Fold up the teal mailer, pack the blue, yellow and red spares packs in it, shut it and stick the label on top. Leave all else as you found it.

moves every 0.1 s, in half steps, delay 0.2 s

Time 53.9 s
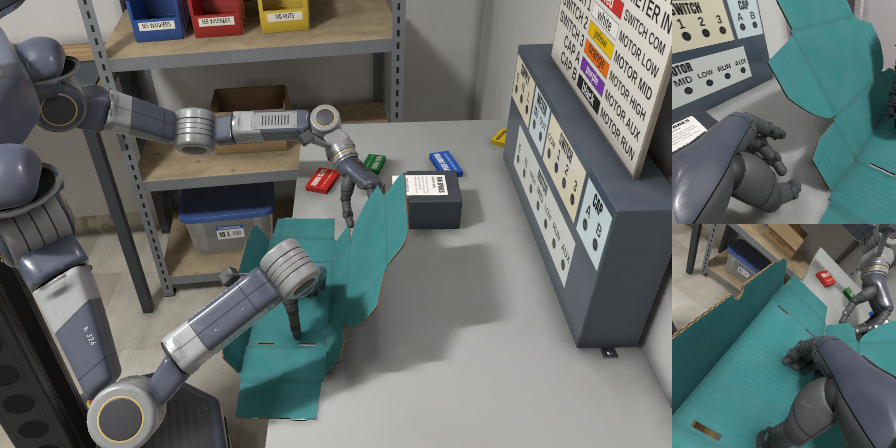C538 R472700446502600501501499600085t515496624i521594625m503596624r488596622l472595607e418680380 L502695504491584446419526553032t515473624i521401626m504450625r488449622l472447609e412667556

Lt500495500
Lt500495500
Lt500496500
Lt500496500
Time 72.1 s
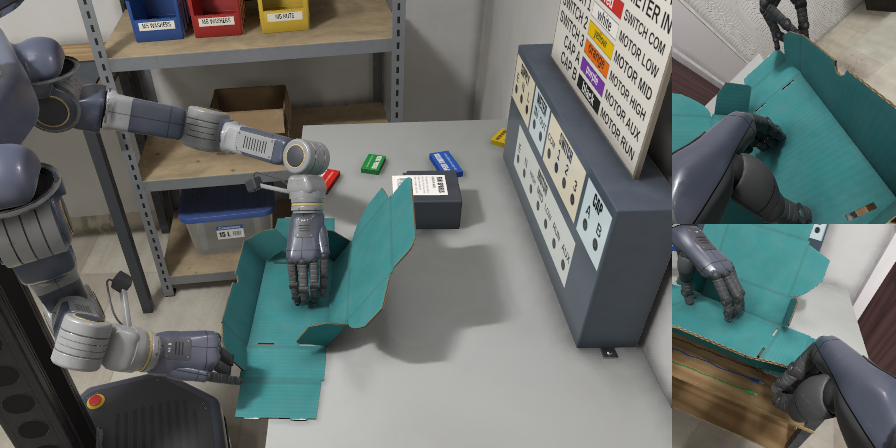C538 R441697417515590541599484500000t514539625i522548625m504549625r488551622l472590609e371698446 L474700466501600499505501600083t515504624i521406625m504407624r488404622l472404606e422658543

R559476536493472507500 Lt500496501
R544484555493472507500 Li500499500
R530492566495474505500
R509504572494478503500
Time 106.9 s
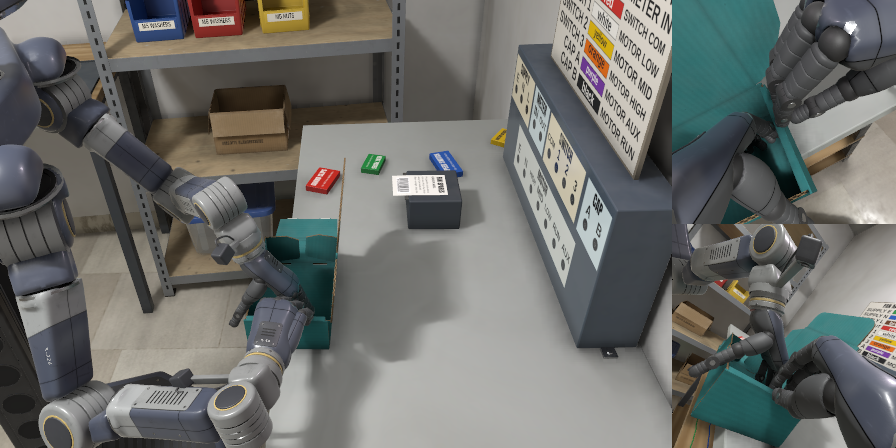C538 R468682423514571569515430569000t516544624i521558626m504551625r488551621l472553609e394695388 L461696433478594475403479506096t515515622i520399626m504398625r487402622l473405607e411677509

Rt499501500
Rt500503499i500498500m500499500
Ri500499499
Rt500504499i500498499
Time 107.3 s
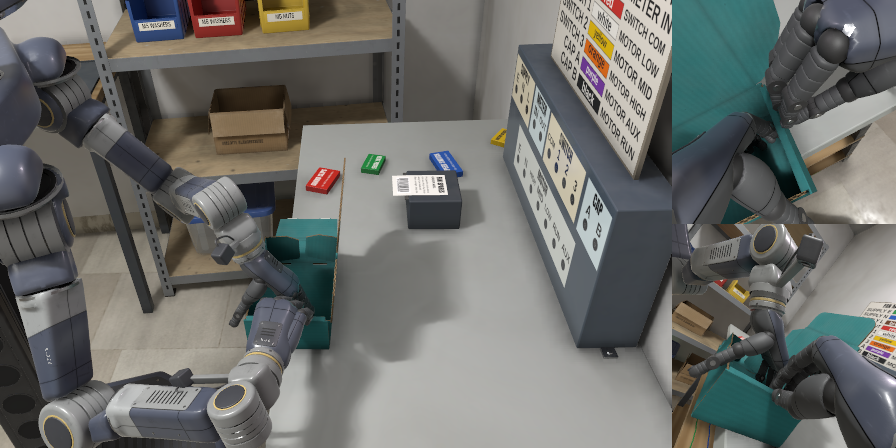C538 R468682423514571569515429569000t516543624i521554626m504551625r488551621l472553609e394695388 L461696433478594475403479506096t515515622i520399626m504398625r487402622l473405607e411677509

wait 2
R499500508 L495512497
R499500518 L495510497
R499500518 L495506495
R499500514 L495504495
R498500511 L495502495
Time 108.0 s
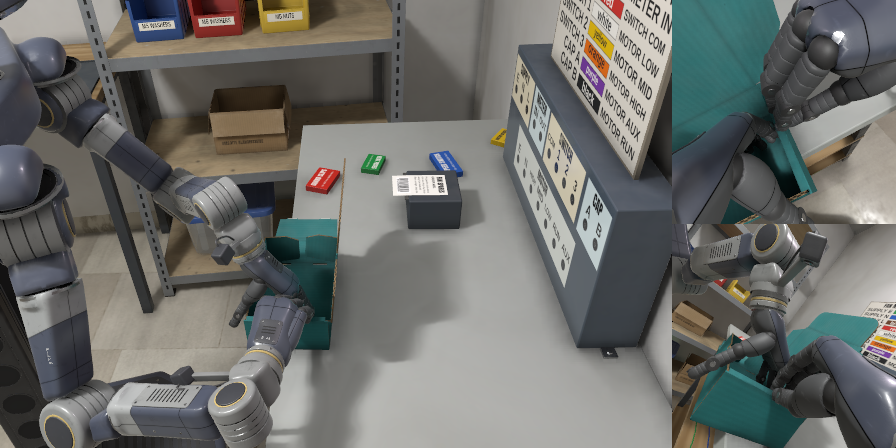C538 R468683425514571569515429569000t516544624i521555625m504550625r488551621l472553609e394695389 L461696433477594476403478506096t515514622i520399626m504398625r487402622l473405607e412677508

R498502511t500507498i500496499m500498499r500496500l500496500 L495500495
R499506508t500507497
R499510508r500497500 L495500497
R497516509
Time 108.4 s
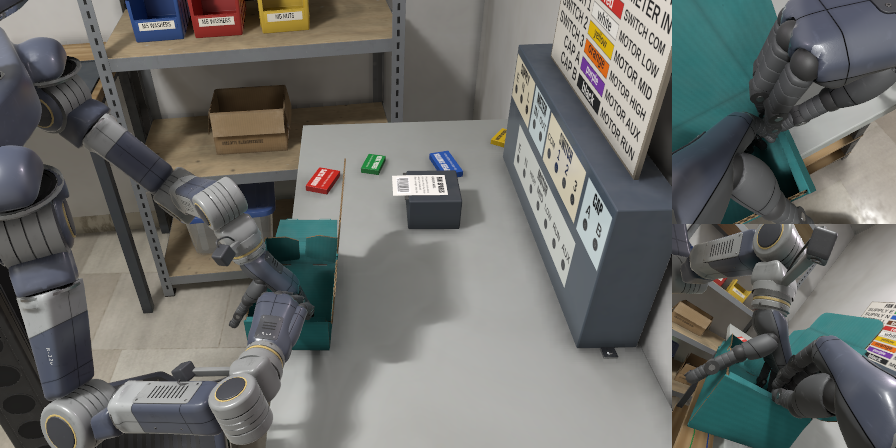C538 R469683426515571569515430569000t515543625i521554625m504550625r487549622l472551609e394695390 L461696432476594476403477506096t514513623i519398625m503397625r487402622l473405607e412677508

R497522509
R499530508
R500536510 L497500496
R500536512i499495498 Lt501497501r500495500l499492496
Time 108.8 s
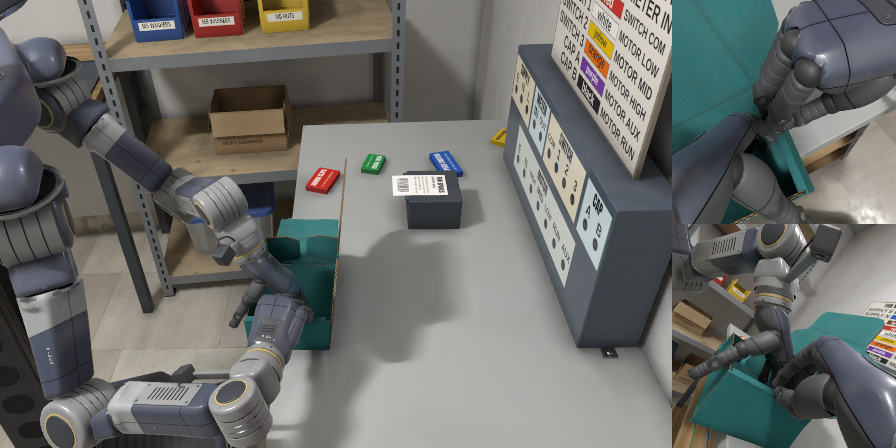C538 R468684426515570569515429569000t515546623i522555626m504551625r487547621l472549609e393696390 L461696432476594476403477506096t514513623i519397625m504397625r487402622l473405607e412676508

hold
Li502502501m500503500r500503500l499499500
Lr500507500l500503501
R501534516
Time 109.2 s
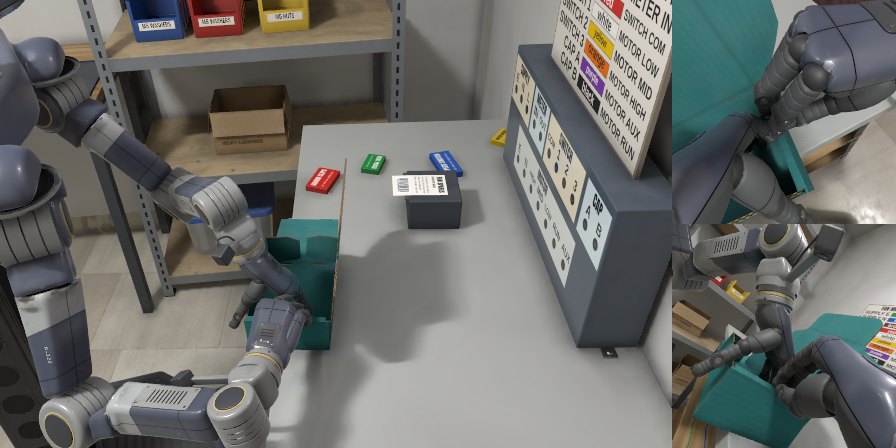C538 R468685425517569570514428568000t515549622i522557626m504555625r487547621l472549609e393696391 L461696432476594476403477506096t515511623i519397625m504397625r487397622l473400605e412676508

R503540516
R503544516
R503544516
hold
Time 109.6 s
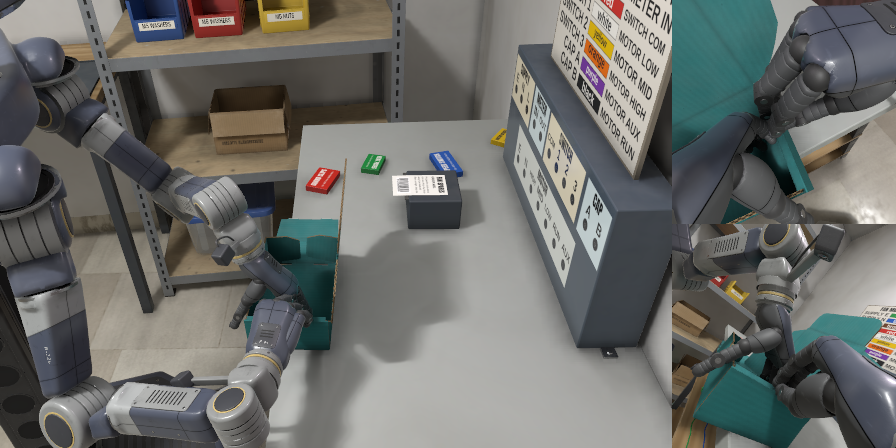C538 R468685425517569571513427567000t515550621i522558626m504556625r487547621l472549609e393696392 L460696432476594476403477506096t515510624i518396625m504400625r487404622l473404606e412676508

hold
R503532516
R502522514e499498496
R502512514t501499501
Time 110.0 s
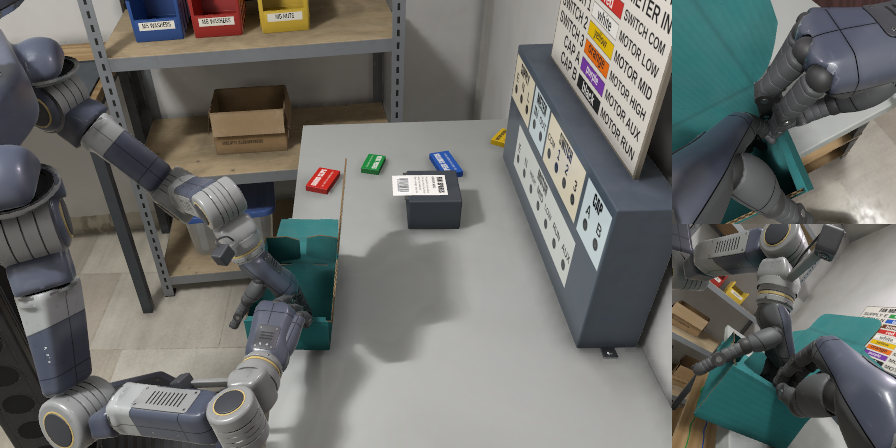C538 R468685425518568571513427567000t515551621i522558626m504557625r487547621l472549609e393696392 L460696432476594476403476506096t515510624i518396625m504400625r487404622l473404606e412676508

R502504510r500502500l500501500
R501496508r500501500l500500501
R501488506
R499490504r500499500l500499500
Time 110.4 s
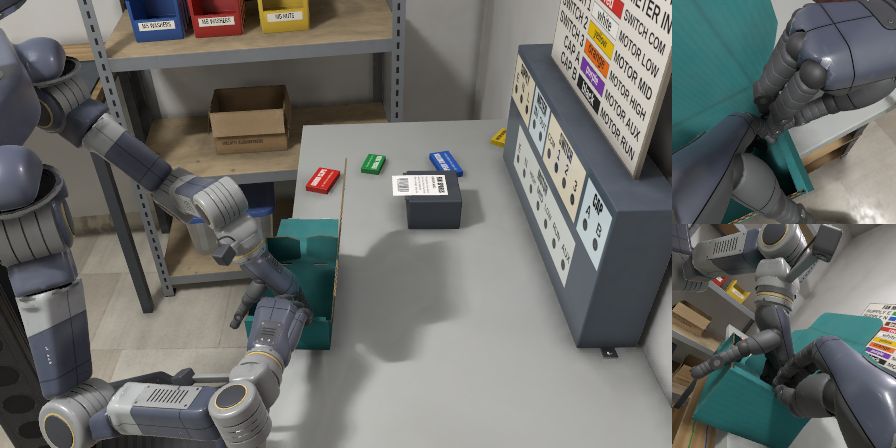C538 R468684426516570570514428568000t515548622i521557626m504553625r487547621l472549609e393696390 L461696432476594476403476506096t515511623i518397625m504400625r487404622l473404606e412676508

R496494503
Rr500501500l500501500
Rt501505498i499495498r500504500l500504500
Rt501507498
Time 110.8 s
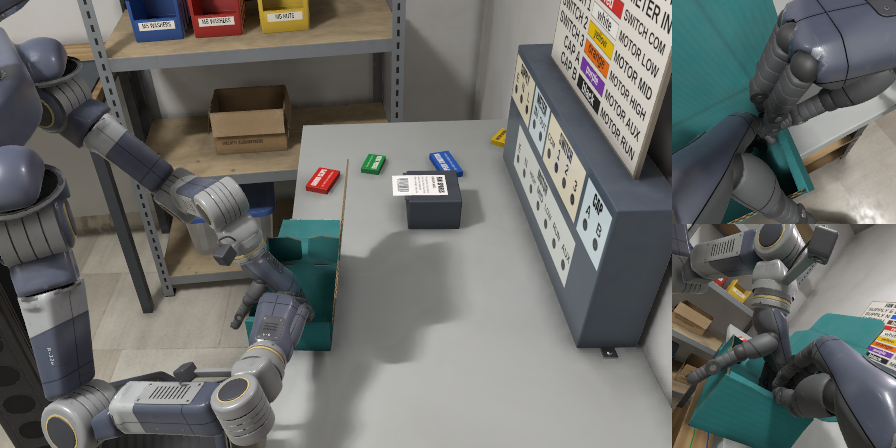C538 R469683426514571569515429569000t515546623i521555626m504550625r487547621l472549609e394695389 L461696432476594476403476506096t516511623i519397625m504400625r487404622l473404606e412676508

Rt501508497i499494498m500497499r500502500
Ri500493497m500497498
Rt501500500i500497499m500499499 L498500500
hold
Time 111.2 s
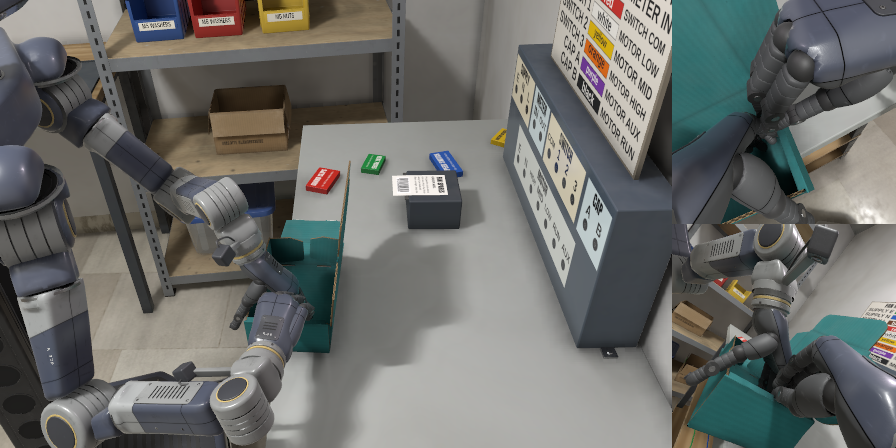C538 R469683426514571569515429569000t515547623i521555626m504551626r487551621l472552609e394695389 L461696432476594476403476506096t516510624i520397625m504400625r487404622l473404606e412676508

R498500502t500500499i500498499
R499500504 L498500500
R499500506 L498500498
R497502509
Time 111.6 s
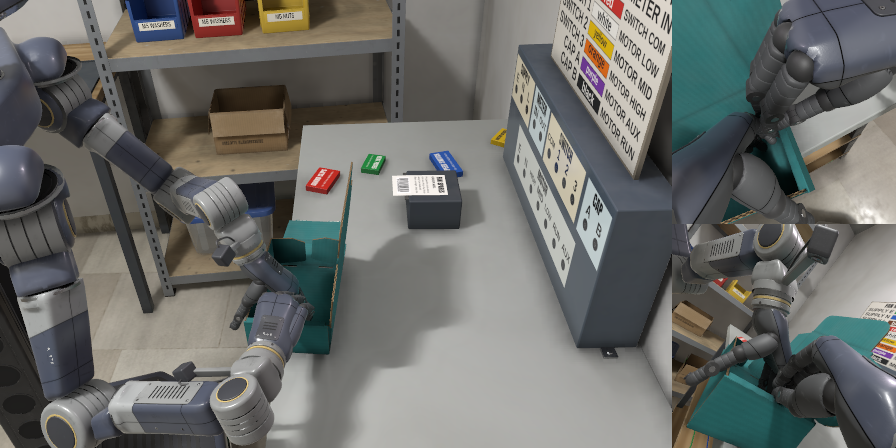C538 R469683426514571569515429569000t515546623i521556625m504551625r487551621l472553609e394695389 L461696432476594476403476506096t516510624i520398625m504400625r487404622l473404606e412676508

R497504507t500501500
R499506504
R498510502t501512495i499491497m501495498
R498518502t502518492i499487496m501493497
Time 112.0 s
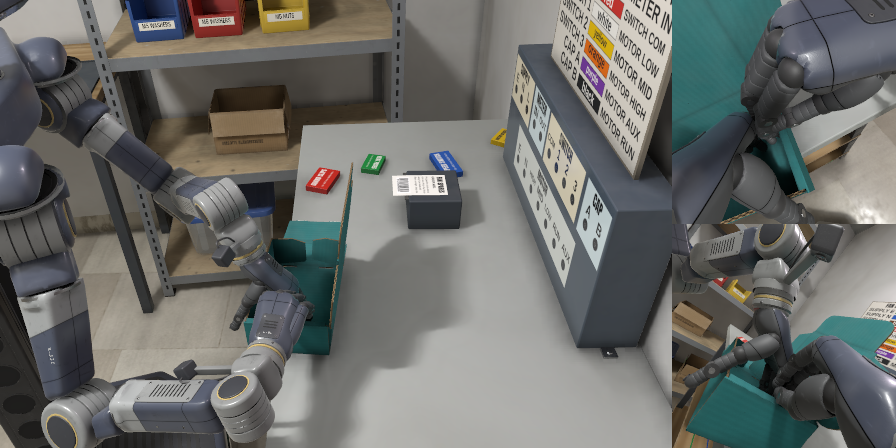C538 R469683427514571569515429569000t515546622i522556625m504551625r487551621l472553609e394695390 L461696431476594476403476506096t516510624i520398625m504400625r487404622l473404606e412676507

R498526502500500500500t502517492i499487495
R499530504t502516491m500493496
R499530504t502514492i498485494m500492496r501497499l500496500
Rt503513493
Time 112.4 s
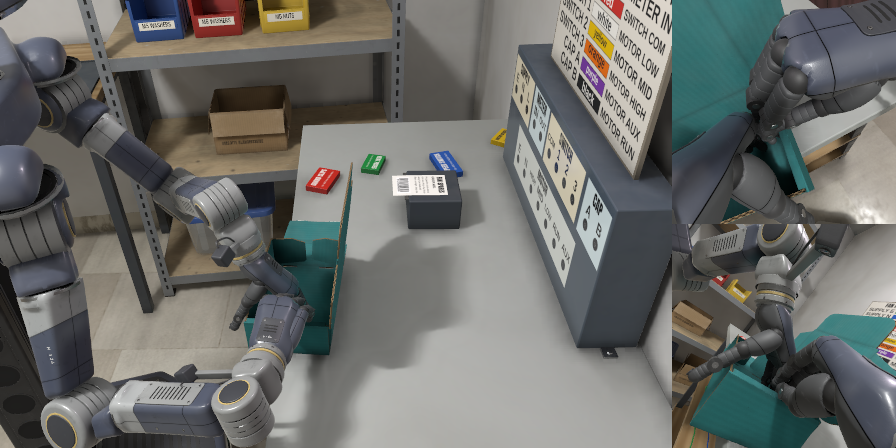C538 R469685427515570570514428568000t515554620i523557626m504551626r487552622l472553609e393696391 L461696432476594476403476506096t516510624i520398625m504400625r487404622l473404606e412676507

Ri497484493
R500516502t503509495m502491496r501494497
Rt504510495i496488494
Ri496488495
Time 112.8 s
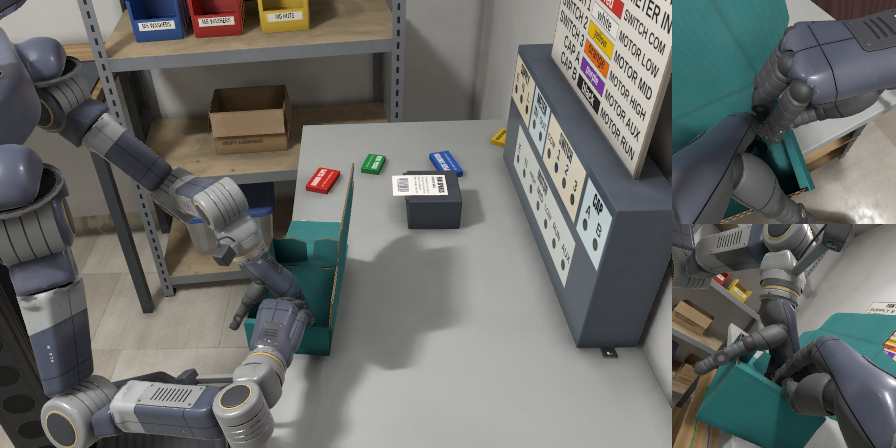C538 R469687427516570570514429569000t515561616i524551624m503550625r488554623l471550610e393696392 L461696432475594475403476506096t516510624i520398625m504401625r487404622l473404606e412676507

Rt504511493m501492495
Rt504512492i497486494m501491495
Ri497486493
hold
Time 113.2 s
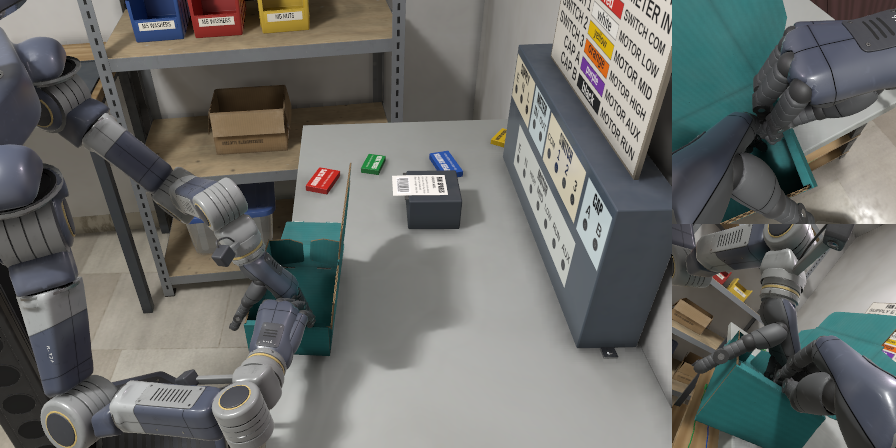C538 R469687427516570569513429569000t514561617i523551624m503550625r488554622l470550610e393697392 L461696432476594475403476506096t516510624i520398626m504401625r487404622l473404606e412676507

R501516504t507513492i501485493
R501522504
R501526504
hold
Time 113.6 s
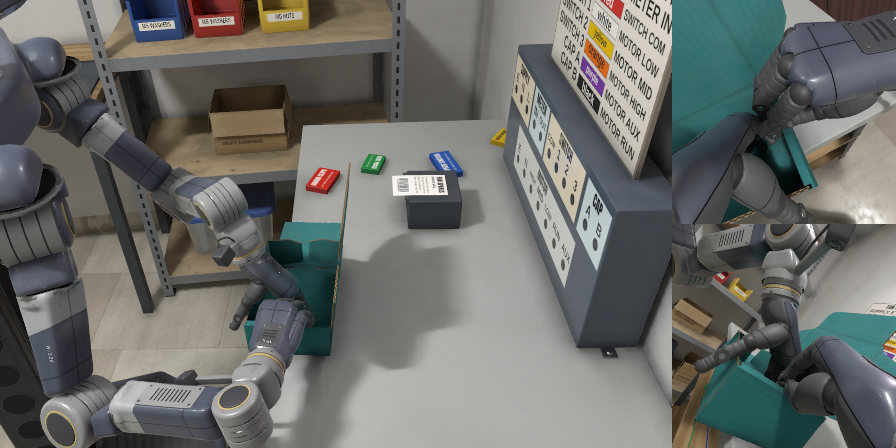C538 R469687427517570569513429569000t511561616i519551624m502550625r488553622l470550610e392697392 L460696432475594475403476506096t516510624i520398625m504400625r487404622l473404606e412676507

hold
R501532504
R501538504
Rt507511493
Lt499500500i501499500m500497500r500492500l499493497
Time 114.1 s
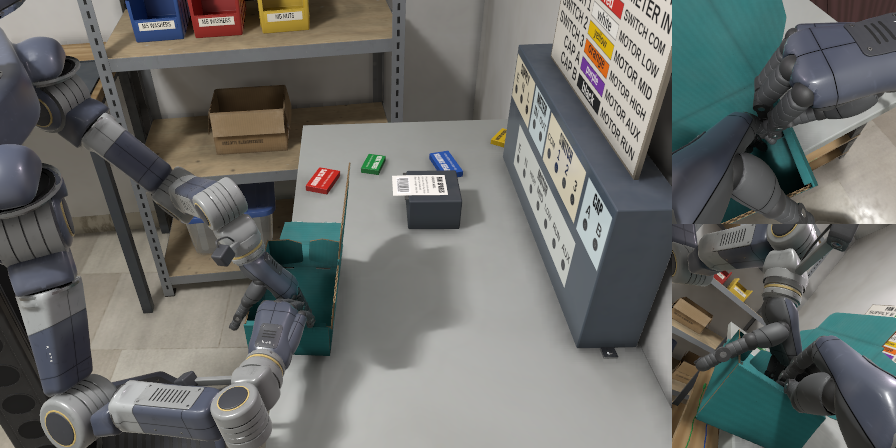C538 R469688427518569570512428569000t511563615i519552624m502550625r488554622l469551610e392697393 L460696432475594475403476506096t516510624i520398625m504400625r487404622l473404606e412676507

hold
Li502498500
Lr500496500
hold
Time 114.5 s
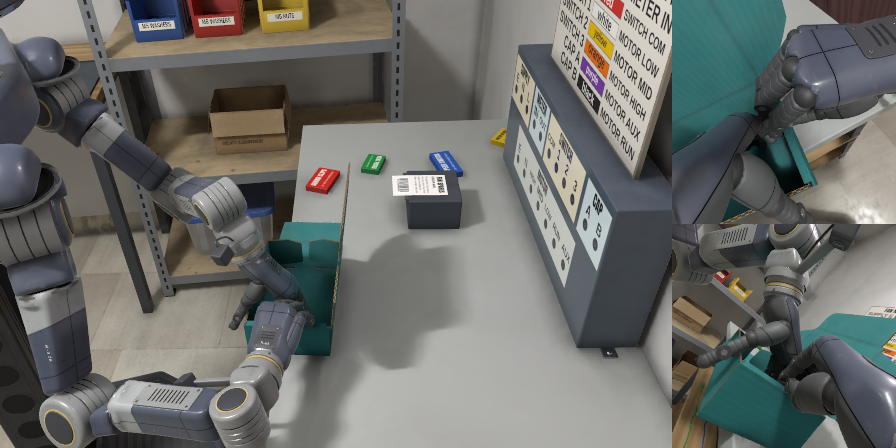C538 R469688427519569569511428569000t511563615i519552624m502551625r488554622l469551610e392697393 L460696432476594475403476506096t515510624i520398625m504398625r488399622l472398603e412676507

R502502500500500500500 L502502500500500500500r500497499
Li501500500
L502502500i501501500r499498499
Li501501501m500499500
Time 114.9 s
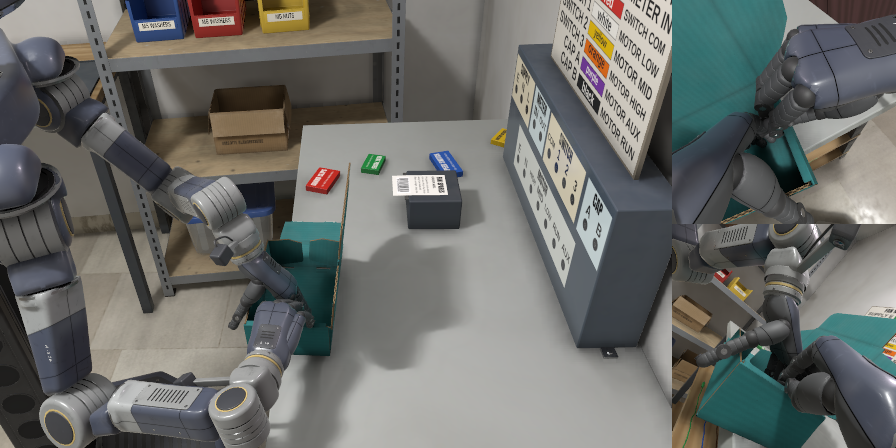C538 R469687427520569569510428569000t511562616i519551624m502550625r488552622l471549609e392697393 L460696432476594475403477506096t515510624i521396625m504397625r488396622l472397603e412676507

Lt500499500i501500500
R498512502499500506500
R499528504500498512500 Lm500498500
R497542507499498516500 Lt500499501
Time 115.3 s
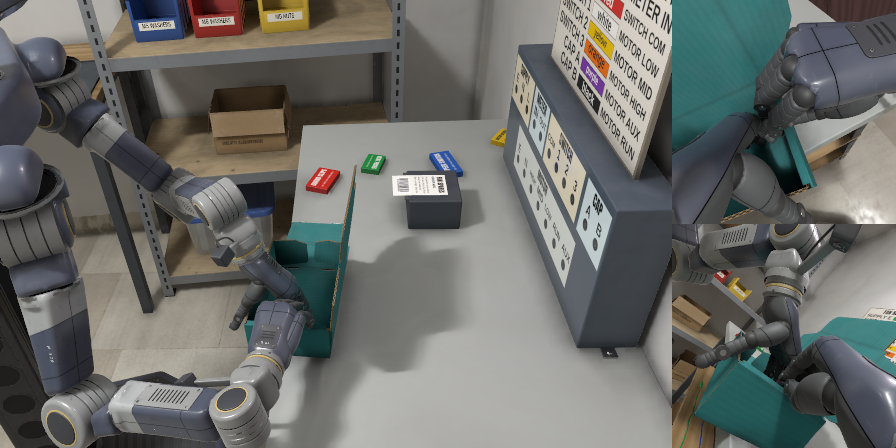C538 R469687427520569569511428569000t511562616i519551624m502549625r488552622l471549609e392697393 L461696431476594475403477506096t515510624i522397625m504398625r488395621l472397603e412676507

R499544508 Lt500498501i500501501r500501501
R501542508499496514500 Lt500499501m500501500
R502542510 Lm500501500
Lr500501500
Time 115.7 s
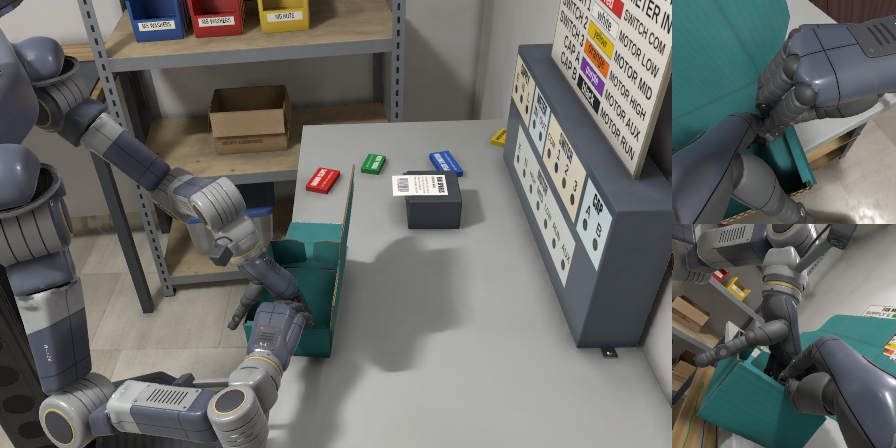C538 R469688426520569569512428568000t511563615i519551624m502551625r488554622l470552610e392697393 L460695432476594475403477506096t515510624i521396625m504396625r487395621l472397603e412676507

R502542510 Lt500499500i500502500
R502544510 Lt500498501
R502546510 Lt500497501
R502548510 Lt500498501
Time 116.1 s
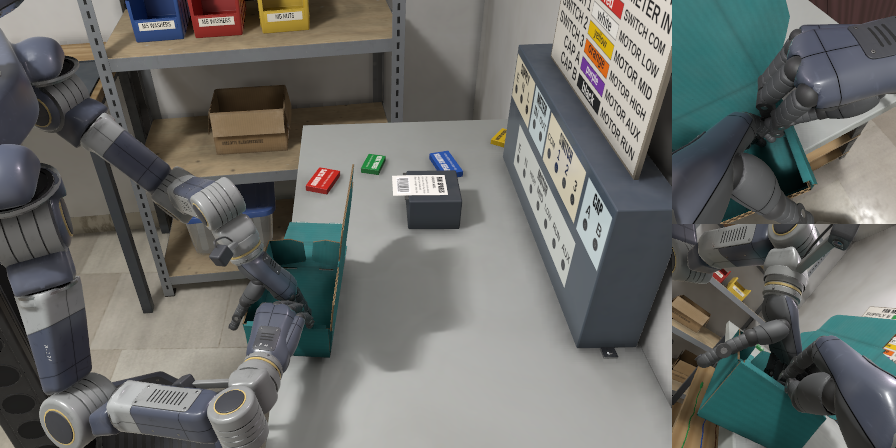C538 R469688426520569570512428568000t511563615i519552624m502551625r487554622l470552610e392697394 L460696432476594475403477506096t515509624i521398625m504397625r487396622l472397603e412676507

Lt500499500i500499500
hold
Li500501500
Lt499499500i500503501
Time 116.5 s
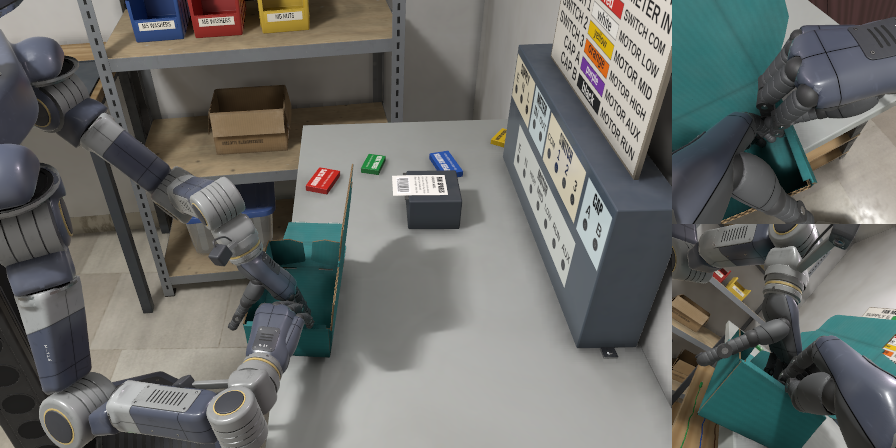C538 R468688426521569570511428568000t511564615i519552624m502551625r487555623l470553611e392697394 L460695432476594475403477506096t515510624i521398625m504397625r487396622l472397603e412676507

Lt499498501i500504501
L506504501498500500500i500504501
L504502501490504502500i500504501
L503500504484506501500t499498500i500503501
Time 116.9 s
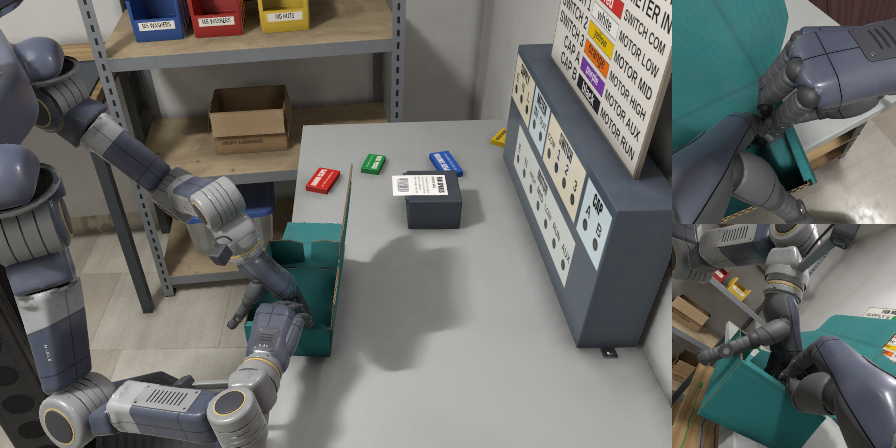C538 R468688426520569570511428568000t511564614i519552624m501551625r487555623l470553611e392697394 L460695432476594475403477506096t515510624i521401626m504397625r487396622l472397603e412676508

L502500502482506501500t499499500i501503501
L502500498486506501500i501503501
L503500495490504500500t500499501
L503500491492504501500
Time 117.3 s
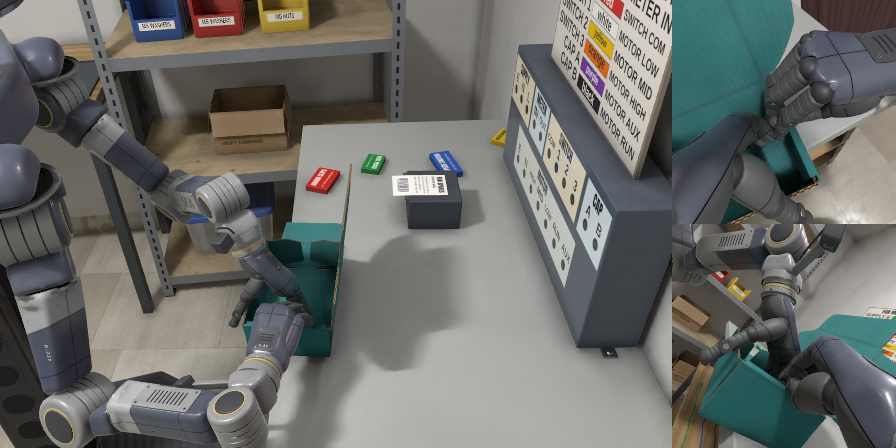C538 R468688426520569570511428568000t511564614i519552624m501552626r487555623l470554611e392697394 L460695432475591466403477512094t515509624i519403626m504397625r487396622l472397603e410679511

L502500489494504501500t500499500i503502500
L503502485496504501500i504501500
L503502483496506501500t500499500
L501504482t500501500
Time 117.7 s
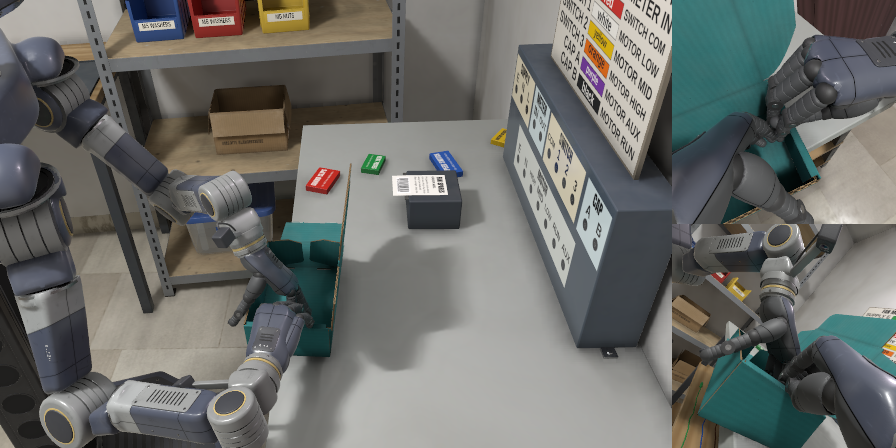C538 R468688426520569570511428568000t511564614i519552624m501552626r487555623l470554611e392697394 L460695432474589462404478514095t515511623i516404626m504397625r487396622l472397603e409681512

Lt500500501i508500501
Li506500501
Lt500498501i510500501
Li511499501
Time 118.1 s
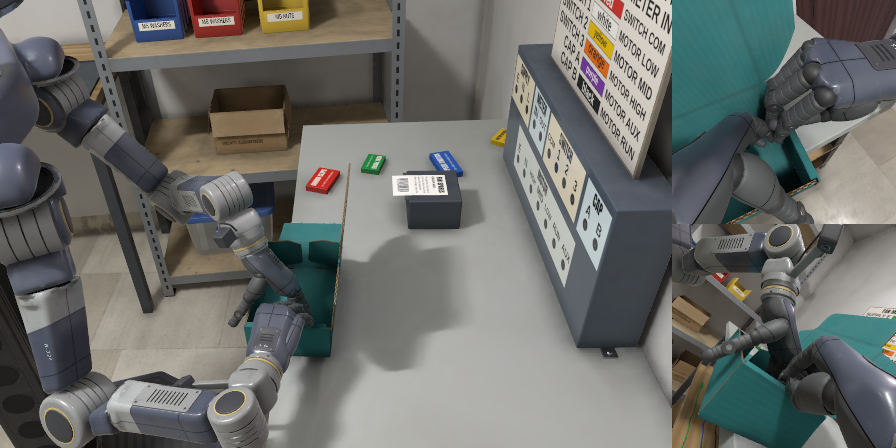C538 R468688426520569570512428568000t511564614i519552624m501552626r487555623l470554611e392697394 L460694431474589462403478514095t515511623i515405627m504397625r487396622l472397603e409681511

Lt500499500i512498500
Li512499500
L498502488t500499500i507499500m500505500r500505500l501503502
L497500496500508498500i504499499
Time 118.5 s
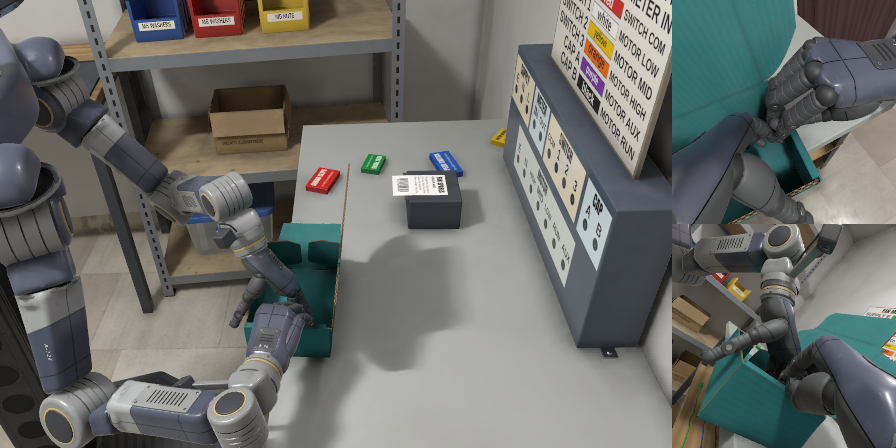C538 R468688426520569570512428568000t511564614i519552624m501551625r487555623l470554611e392697393 L460695431474589462403478513093t515509624i517406627m504397625r487396622l472397603e409681511

L495500505501508496500m500505500r500505500
L494500511503506493500m500505500r500505500l500502501
L492502512503504493500i502503500m500505500r500505500
L493504507501502494500i500503500m500505500r500505500
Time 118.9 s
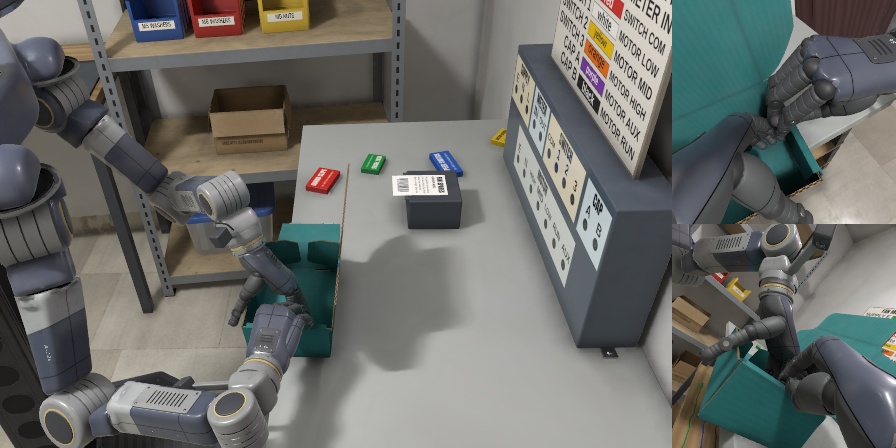C538 R468688426520569570511428568000t511565614i519552624m501552626r487555623l470554611e392697393 L459694433476590464403481516090t515508624i521404626m504403625r487403622l472401605e408682513

L492508503500500490500i500503499m500505500r500505500l500502501
L490508500500498488500i500503499m500505500r500505500
L487508498498496486500i500504500m500505500r500505500l500502501
L489508498497494482500i500506500m500505500r500505500l500502501
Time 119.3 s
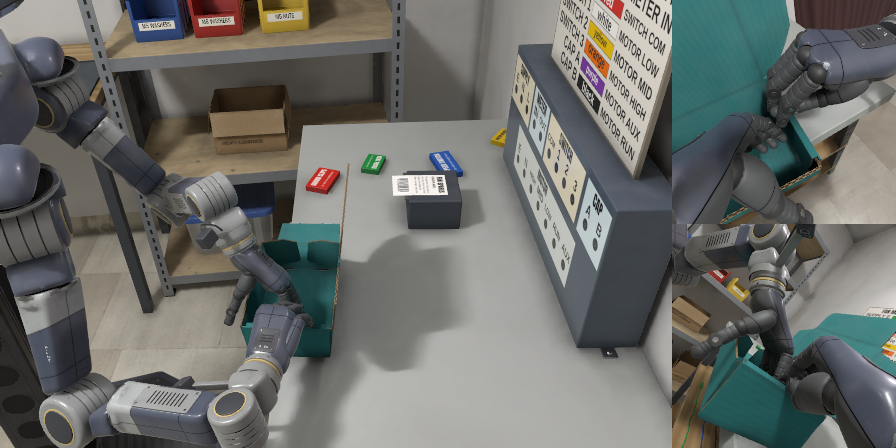C538 R468688426520569570511428568000t511565614i519552624m501552626r487555623l470554611e392697393 L456695434483592465402488516084t515508624i521409625m504410625r487410622l472403606e405685515

L489508498497494482500i500506500m500505500r500505500l500503501
L491506497497494482500i500505500m500505500r500505500l500504502
L491504497499494484500i500506500m500505500r500505500
L494504499499494486500i500505500m500505500r500505500l500508502
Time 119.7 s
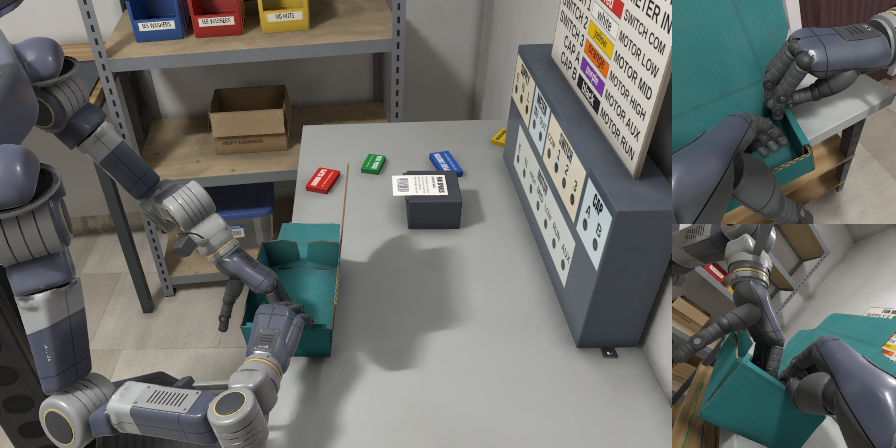C538 R468688426520569570511428568000t511565614i519552624m501552626r487555623l470554611e392697394 L454696433496592462401500512078t515508624i521415625m504415625r488415622l472406607e400689516

L496502499500496488500i500505500m500505500r500505500l500508501
L498502500500498490500i500505500m500505500r500505500l500507501
L500502500501498492500i500505500m500505500r500505500l500504500
L502502500i500505500m500505500r500505500l500505500
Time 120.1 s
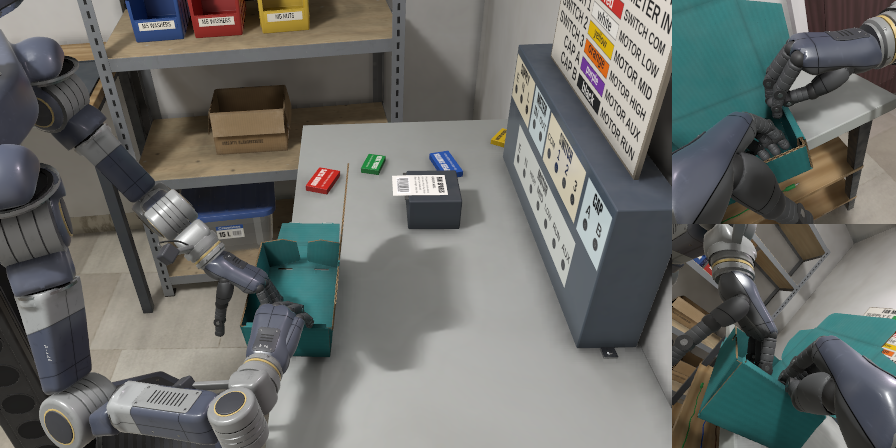C538 R468688426520569570511428568000t511565614i519552624m501552626r487555623l470554611e392697394 L452696433508592462401512508071t515508624i521422625m504422625r488422622l472415609e395692517

L502502500502500498500i500505500m500505500r500505500
L504502499i500505500m500505500r500505500l500504500
L504502499504500499500i500505500m500505500r500505500l500505500
L504502499506498499500i500504500m500505500r500505500
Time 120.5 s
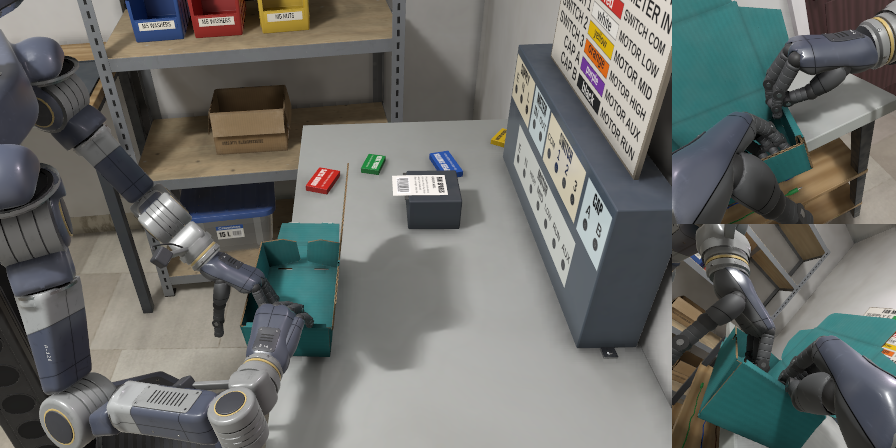C538 R468688426520569570511428568000t511565614i519552624m501552626r487555623l470554611e392697394 L452696433511592463401515508065t515508624i521428625m504429625r488429622l472421609e394693517

L504502497506498499500i500505500m500505500r500505500l500504500
L504502497506500499500i500505500m500505500r500505500l500505500
L504502497506500499500i500505500m500505500r500505500l500505500
L504504497508498499500i500505500m500505500r500505500l500505500
